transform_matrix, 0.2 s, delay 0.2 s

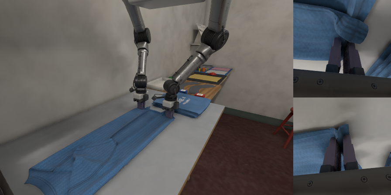R -35 -172 817, 0 0 -100, -100 0 0, 8. L -38 35 818, 0 0 -100, -100 1 0, 9. Base. Camera 662 370 1232, -76 -54 -37, -58 81 0
right matrix: -0.003 -1.000 -0.002 -0.035 -1.000 0.003 0.000 -0.172 0.000 0.002 -1.000 0.817; gripper: 0.008
left matrix: -0.008 -1.000 -0.002 -0.038 -1.000 0.008 0.001 0.035 -0.001 0.002 -1.000 0.818; gripper: 0.009
base: 0.000 0.000 0.000

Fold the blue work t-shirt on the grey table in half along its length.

right matrix: -0.003 -1.000 0.004 -0.031 -1.000 0.003 -0.002 -0.173 0.002 -0.004 -1.000 0.815; gripper: 0.007
left matrix: -0.009 -1.000 0.003 -0.032 -1.000 0.009 -0.001 0.036 0.001 -0.003 -1.000 0.815; gripper: 0.007
